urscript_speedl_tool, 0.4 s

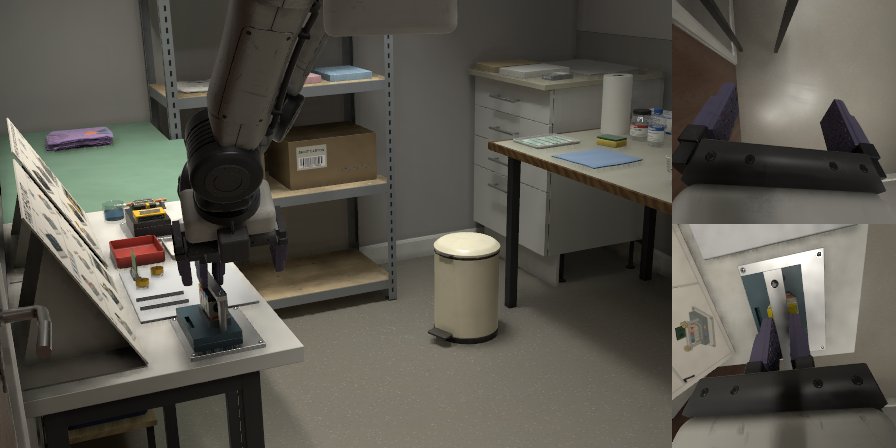R -227 496 1330, -10 96 26, 93 0 37, 15. L -131 327 924, -8 83 55, 97 -5 22, 94. Base. Camera 601, -1 30 95, 100 4 0

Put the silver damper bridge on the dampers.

speedl(in_tool([-0.003, 0.000, 0.010, 0.00, 0.00, 0.00]), a=5) # right
rq_move(255) # right
speedl(in_tool([0.000, 0.000, 0.000, 0.00, 0.00, 0.00]), a=5) # left
rq_move(0) # left
set_base([0.000, 0.000, 0.000])
